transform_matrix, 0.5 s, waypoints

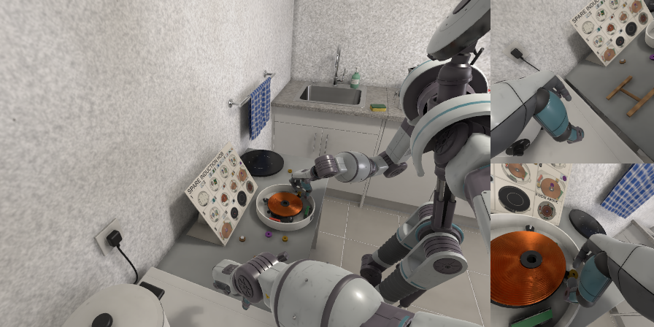R 454 -146 830, 1 0 -100, 79 -61 1, 15, tips 24 33 133, 26 82 135, 9 54 89. L 522 502 955, 1 0 -100, -95 31 -1, 50, tips 21 -10 153, 21 -106 155, 8 -54 93. Base. Camera 301 879 1702, 33 -76 -56, -93 -37 -4
right matrix: 0.611 0.791 0.010 0.454 0.791 -0.611 0.001 -0.146 0.007 0.007 -1.000 0.830; gripper: 0.015; thumb: 0.024 0.033 0.133; index: 0.026 0.082 0.135; middle: 0.009 0.054 0.089
left matrix: -0.306 -0.952 0.007 0.522 -0.952 0.306 -0.001 0.502 -0.001 -0.007 -1.000 0.955; gripper: 0.050; thumb: 0.021 -0.010 0.153; index: 0.021 -0.106 0.155; middle: 0.008 -0.054 0.093
base: 0.000 0.000 0.000

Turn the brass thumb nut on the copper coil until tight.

right matrix: -0.357 0.934 0.004 0.455 0.934 0.357 0.013 -0.146 0.011 0.008 -1.000 0.829; thumb: 0.025 0.033 0.133; index: 0.025 0.083 0.135; middle: 0.009 0.054 0.093
left matrix: -0.306 -0.952 0.006 0.522 -0.952 0.306 0.000 0.501 -0.002 -0.006 -1.000 0.955; gripper: 0.049; middle: 0.008 -0.054 0.092
